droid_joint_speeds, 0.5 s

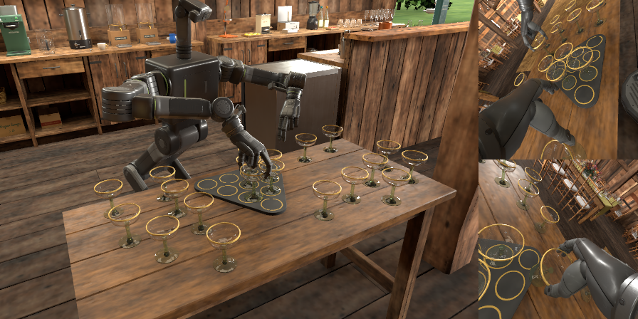R joints 107 51 -104 105 -114 56 -127, 560 -203 897, 0 0 -100, 98 19 1, 78, tips 15 3 125, 24 97 126, 6 95 125, -10 43 56, -22 42 51. L joints 68 53 -56 112 89 -71 -18, 449 152 890, 0 0 -100, -34 94 0, 96, tips 15 13 123, 24 -106 124, 6 -106 126, -10 -40 66, -21 -39 60. Torso joints 220. Base. Camera 1184 -998 1423, -59 68 -43, 76 64 -2

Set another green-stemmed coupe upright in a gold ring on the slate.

[-0.03, 0.01, 0.01, 0.33, -0.14, 0.08, 0.20, 0.34, 0.000, 0.002, 0.000, -0.002, 0.000, 0.000, 0.000, 0.000, 0.000, 0.000, 0.000, 0.000, 0.000, 0.000, 0.000, -0.12, 0.30, 0.09, -0.10, -0.13, 0.16, 0.24, 0.01, 0.000, 0.000, 0.000, 0.000, 0.000, 0.000, 0.000, 0.000, 0.000, 0.000, 0.000, 0.000, 0.000, 0.000, 0.000, 0.000, 0.000, 0.000, 0.000]
